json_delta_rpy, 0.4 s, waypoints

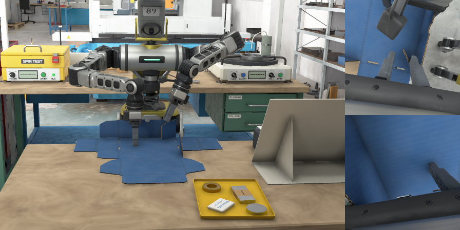R 515 -83 863, 3 0 -100, 100 1 3, 100. L 505 43 947, 8 -40 -91, -100 -3 -7, 31. Base. Camera 2269 -108 1433, -96 9 -26, 9 100 2

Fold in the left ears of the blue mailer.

{"right": {"position": {"x": -1.0, "y": -1.1, "z": -9.0}, "rotation": {"roll": -0.1, "pitch": 2.1, "yaw": 0.0}}, "left": {"position": {"x": 105.1, "y": 29.6, "z": 5.0}, "rotation": {"roll": 16.4, "pitch": -8.7, "yaw": 1.2}, "grip": 0.91}}
